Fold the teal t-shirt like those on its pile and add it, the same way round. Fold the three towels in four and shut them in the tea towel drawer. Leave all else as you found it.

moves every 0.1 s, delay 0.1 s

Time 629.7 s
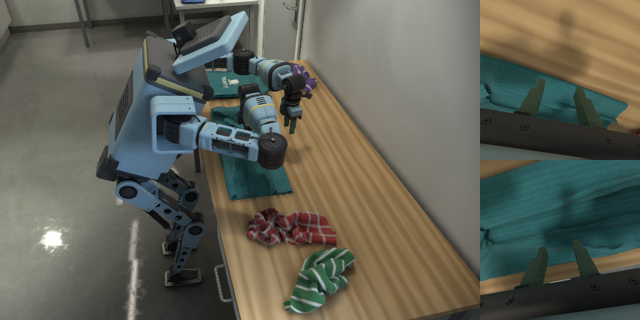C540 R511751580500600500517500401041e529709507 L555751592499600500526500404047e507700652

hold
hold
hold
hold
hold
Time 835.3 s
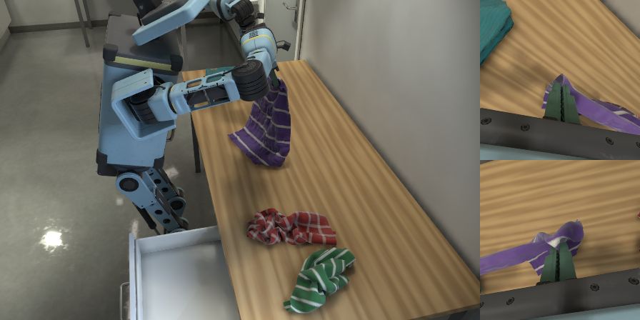C540 R538694592535594506521499402003e510646512 L525694653534594508554487417002e455649706

R517506519500501498500 L515506523502500499500
R515506518500501498500 L514505522502500499500
R510504511 L509504515501500499500
hold
R502501499
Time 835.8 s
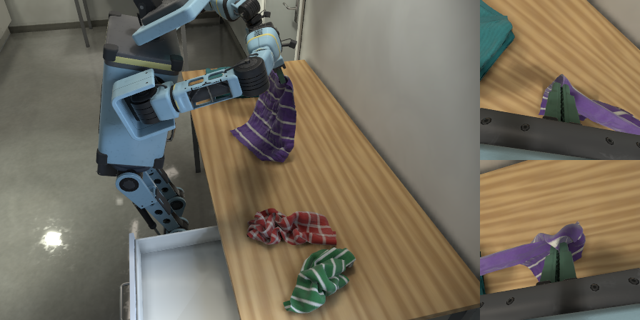C540 R545696601537593507521499402003e511648522 L532696663536593509554487417002e454652708

hold
hold
hold
hold
hold
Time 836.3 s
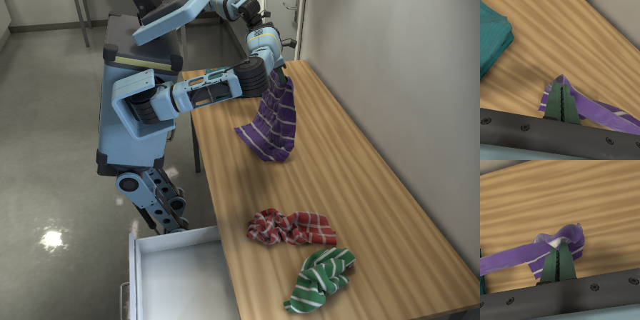C540 R546696601537593507521499402003e511648522 L532696663536593509554487417002e454652708

hold
hold
hold
hold
hold
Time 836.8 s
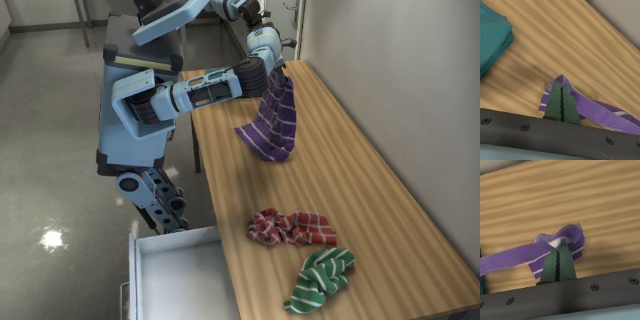C540 R546696601537593507521499402003e511648522 L532696663536593509554487417002e454652708

hold
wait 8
B500502500
B501507501
B503515503
B504523504
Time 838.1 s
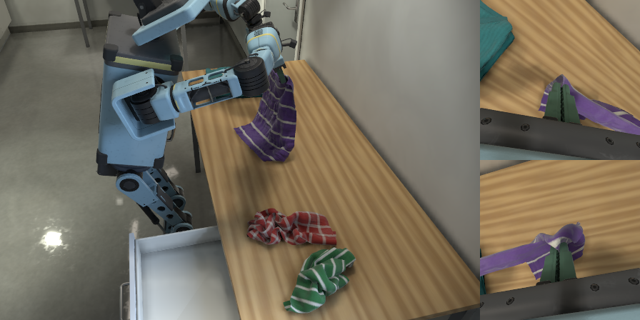C540 R546696602537593507521500402003e511648523 L532696663536593509554487417002e453652709

B505529504
L499502505 B505530504
B504528505
B503524504
B503517503
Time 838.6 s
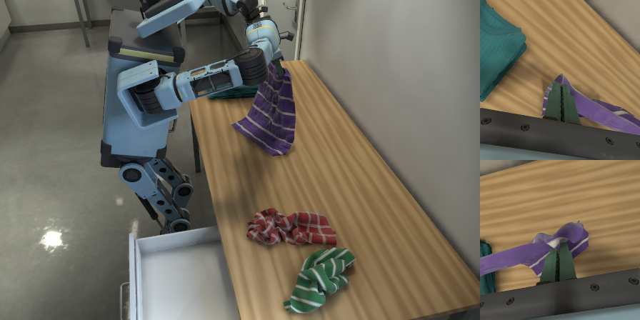C540 R545696620537593508522499403003e511648539 L530696681536593509555486418002e451652724

B502508501
hold
hold
hold
hold
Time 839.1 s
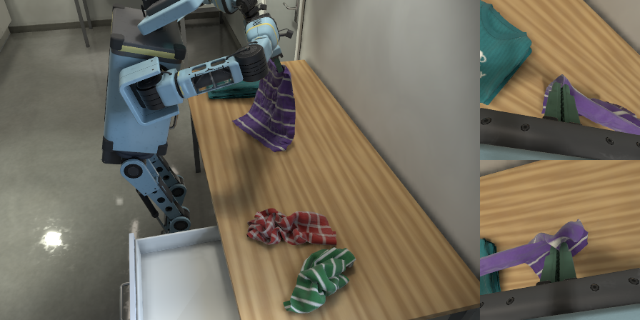C540 R545696625537593508523499403003e511648544 L530696686536593509556486418002e450652729

hold
hold
hold
R500500499500500500500 L500500499500500500500
L500500500
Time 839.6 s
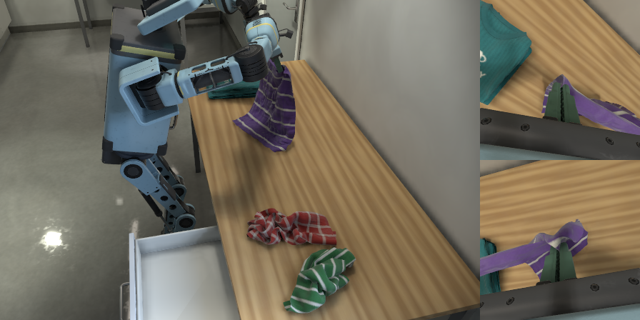C540 R544696624537593508523499403003e511648544 L530696685536593509556487418002e450652729

hold
hold
hold
hold
hold
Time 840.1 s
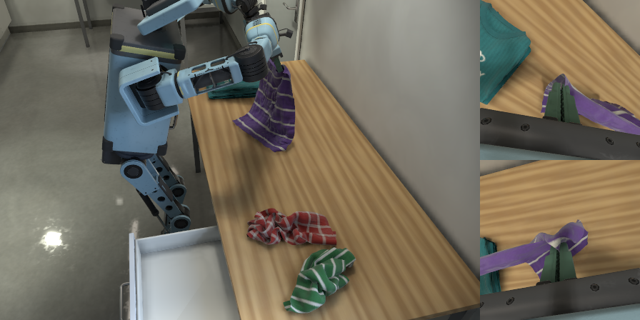C540 R544696625537593508523499403003e511648544 L530696685536593509555486418002e450652729

hold
hold
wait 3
R510509504500500499500 L507509505501500500500
R519518508500499498500 L514517509502500499500
R523523510500498498500 L518522511502500499500
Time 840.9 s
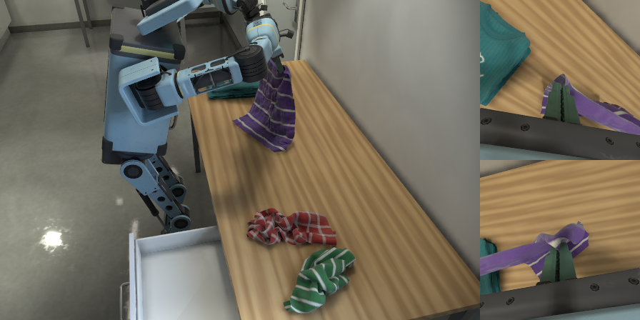C540 R546697626537592509524500403003e512649545 L532698686537593509556486418002e451652729

R523521511501498498500 L518521511502500498500
R523521510501498498500 L517521510502500498500
R522521510501498498500 L516521510502500499500
R523522510501498498500 L516521510502500499500
R522523510500498498500 L517522509502500498500
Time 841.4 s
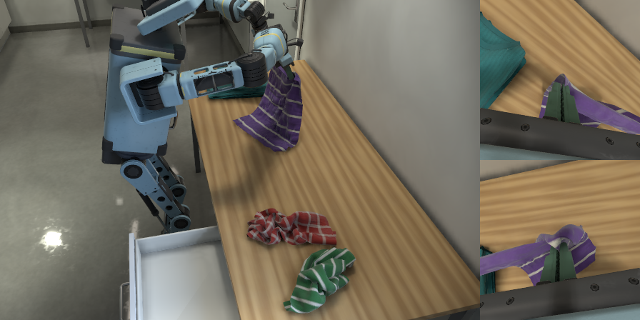C540 R558708631539591512528501404003e513657551 L541708690539591511555487418002e455657727

R522523509500498497500e499513513 L516522509502499497500
R521523508501497497500e499513512 L515523509502497497500
R521523508501497497500e498515512 L514523509502497498500
R521523508501498497500 L515522508502497498500
R521525508501498497500 L514525508502497497500
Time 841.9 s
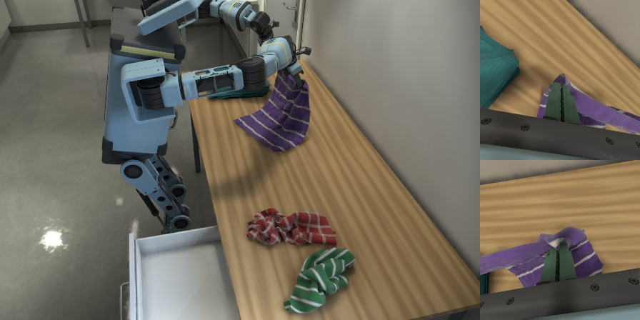C540 R570719636542589515533500406003e512664558 L550719694543589515557486419002e459662725

R521524508501497496500 L514524509502497497500
R521524508501497496500 L514524509501497498500
R520522507500498497500 L514522508501498498500
R512515505500499498500 L508515506
L502506504501499499500
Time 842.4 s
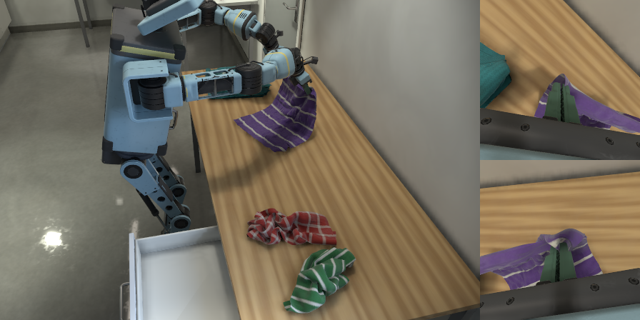C540 R580731640546587519538500407003e510674567 L557731697546587518560484422002e463669721

R501501499
L499501501501500500500
L499502501
hold
hold
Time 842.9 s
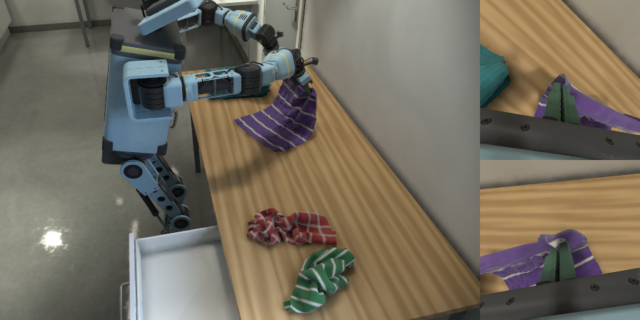C540 R581731640546587519538500408003e509675568 L558731697547587519560484422002e464669721

hold
hold
hold
R504512501500497499500 L496511500502497499500
R508522503501493497500 L492521498504495498500e501505499
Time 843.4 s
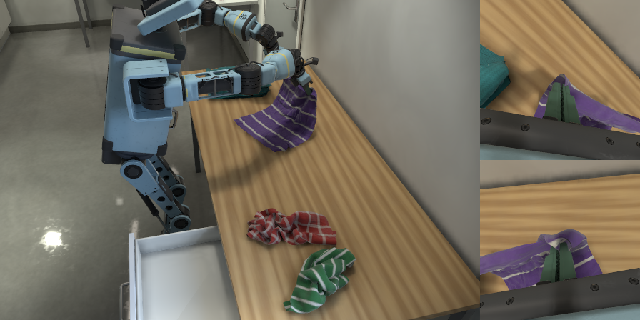C540 R581731640546586519539500408003e509675568 L557731697547586519561484422002e464670721

R508528503502491496500 L489527497505494498500
R508526503502492496500 L490525497504494498500
R506526502502493496500 L489526496504493498500
R503525501502493497500 L488525496503493498500
R498521497500494499500 L485522494502495499500
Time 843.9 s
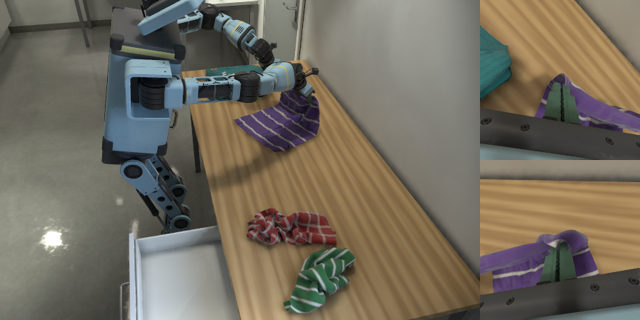C540 R584744642548583529552500415003e508684569 L552744694548582530569486429002e465674720

R492517492499497501500 L483517490500497502500
R485513487497499503500e507499482 L479513488498498505500
R480512483496500505500e508495479 L477512485496499506500
R479511483495500506500e507496480 L476512485496499506500
R479514483495500506500e506500482 L477513486497500506500
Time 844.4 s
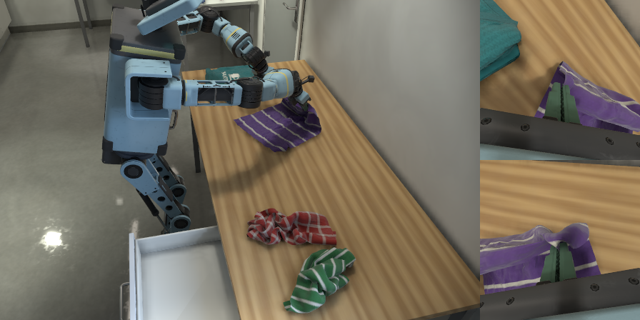C540 R577751637543586529556500417003e510685561 L543751688543586529572486432002e464677720

R479516484496501505500e504502484 L478515487497500506500
R480515484496501505500e503502485 L478516487496500506500
R480517484496500505500e502503487 L478517486496500506500
R480519484496500506500 L478518487497500506500
R481517484496501505500 L479517487497500506500
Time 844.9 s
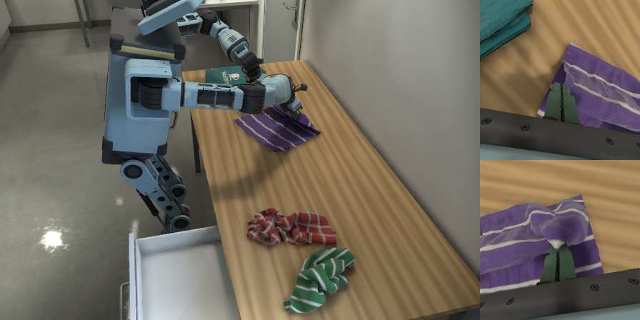C540 R566759630534591523556500417003e512686553 L531759680534591523574489433002e463680721

R481519484496501505500 L479519487497500506500
R481519485496500505500 L480519487497500506500
R482519485496500505500 L479519487497500506500
R482520485495501505500 L479519487496500506500
R483519486496501505500 L481518488497500505500
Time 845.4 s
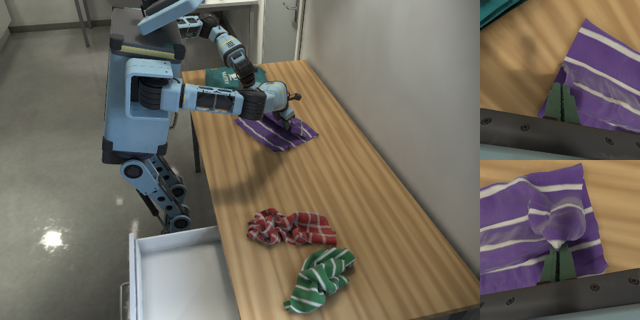C540 R556768622525595517556500417003e512689547 L521767673525595517575492434002e463685720

R489512490 L487513493498501504500
R496505495499500501500
L498502501500500501500
hold
hold
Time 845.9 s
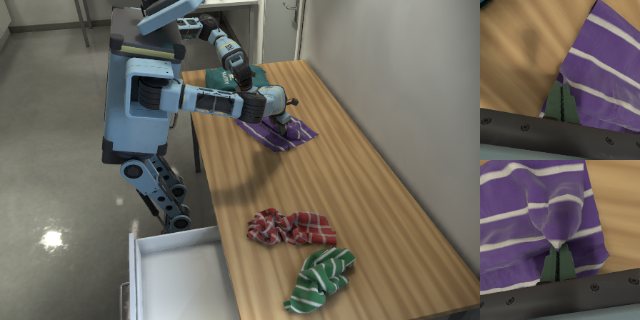C540 R552771620521597515556501417003e512691545 L517771671522597514575493434002e463687720

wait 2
R494506495498501501500 L491505497499500503500
R487510490496501503500e501500497 L484509492498500505500
R483512487496500504500e501501495 L481511490498500505500e500504499
R484511487496500504500 L481511489497500505500e500504499
R484510487496501504500 L482510489497500505500
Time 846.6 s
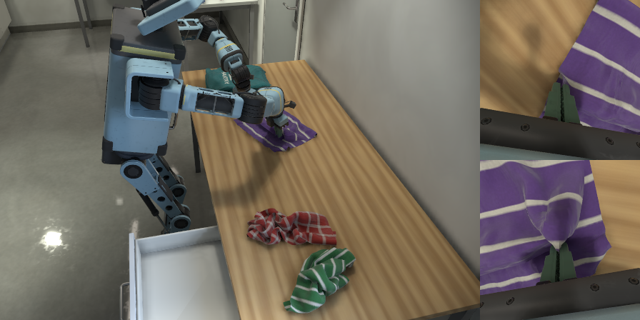C540 R547774617517598512556500417003e512691544 L512774668517598512575495434002e463689719

R483511487496501504500 L481512489497500505500
R484511486496500504500 L481511489497500505500
R484511487497500504500 L483510490498500505500
R490507491 L488506493
hold
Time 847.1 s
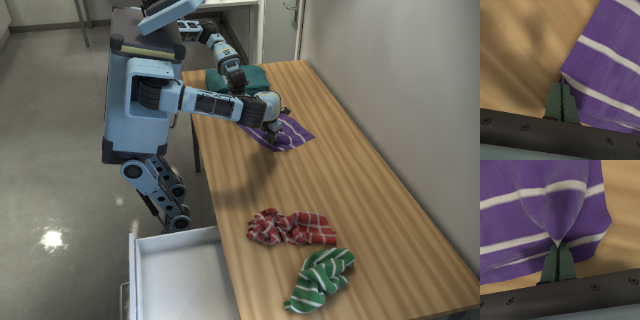C540 R538779611510599506556500417003e512693540 L504779662509599507576497435002e462692719

R500502499499500500500
L498502501
hold
hold
R500501498499507500500 L498501500499501501500
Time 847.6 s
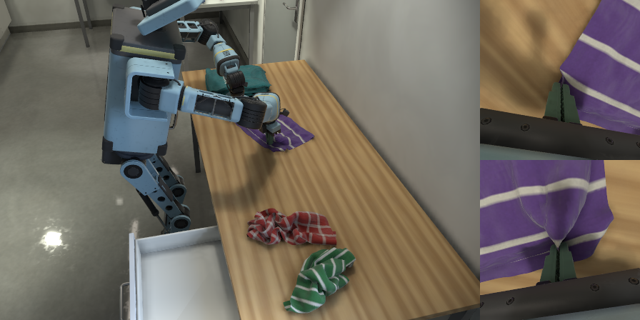C540 R537779610509599506556500417003e512693540 L502779661509599507576498435002e462692718

R499501497500513501500 L497501499499502501500
R499501496500515501500 L497501499500503501500
R500501496500515501500e500499499 L497501498500503502500
R500502496500515501500e500499500 L497501498500503502500
R500501496500515501500 L496501499
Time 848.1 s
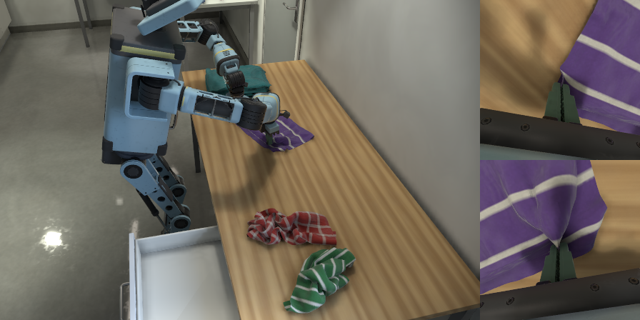C540 R536779610508600505539501408003e512693539 L502779660508600505574498433002e462692718

R499501496500516501500 L496502499500502501500
R499501496500516501500 L496502499500503502500
R500502495500516501500 L496502500501503502500
R500502495500516501500 L496501500501503502500
R500501495500516500500 L495501500
